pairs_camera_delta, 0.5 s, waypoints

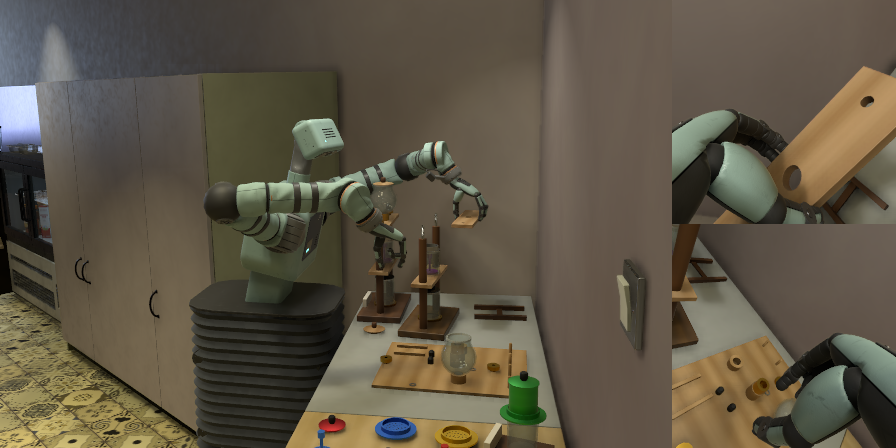R 132 96 1702, 2 95 31, 100 -5 8, 18, tips 13 18 104, 13 61 105, 5 37 62. L 383 -21 2045, 3 98 20, -94 -4 35, 52, tips 13 -7 105, 18 -72 105, 3 -72 105. Base. Camera 697, -3 -98 -20

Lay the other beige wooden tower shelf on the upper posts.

R: position x=+0 y=+0 z=+0 grip=-1 thumb thumb_x=+0 thumb_y=+0 thumb_z=+0 index index_x=+0 index_y=+0 index_z=+0 middle middle_x=+0 middle_y=-1 middle_z=-1 | L: position x=-88 y=-58 z=-46 rotation rx=+0.0 ry=+0.5 rz=+0.5 grip=-15 thumb thumb_x=+2 thumb_y=-26 thumb_z=-4 index index_x=+0 index_y=+18 index_z=-2 middle middle_x=+0 middle_y=+9 middle_z=-1 | base forward=+0 left=+0 turn_left=+0.0
